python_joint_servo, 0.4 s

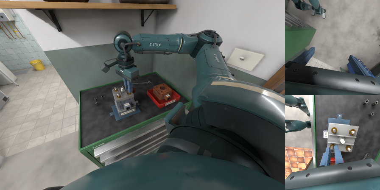R joints 113 64 -103 116 -77 93 -38, 394 -279 171, 0 0 -100, 100 -2 0, 13. L joints 1 116 14 107 119 -96 21, 351 416 274, 0 0 -100, 0 100 0, 110. Torso joints 489. Base. Head -46 42. Camera 88 -60 463, 52 -53 -67, -72 -70 0
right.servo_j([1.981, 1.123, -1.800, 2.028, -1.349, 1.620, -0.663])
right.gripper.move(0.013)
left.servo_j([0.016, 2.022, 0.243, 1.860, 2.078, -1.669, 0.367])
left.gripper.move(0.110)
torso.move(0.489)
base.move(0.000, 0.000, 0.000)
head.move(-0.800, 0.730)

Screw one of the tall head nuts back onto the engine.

right.servo_j([2.030, 1.115, -1.857, 2.026, -1.334, 1.602, 0.310])
right.gripper.move(0.009)
left.servo_j([0.016, 2.024, 0.245, 1.857, 2.081, -1.671, 0.366])
torso.move(0.488)
head.move(-0.798, 0.730)
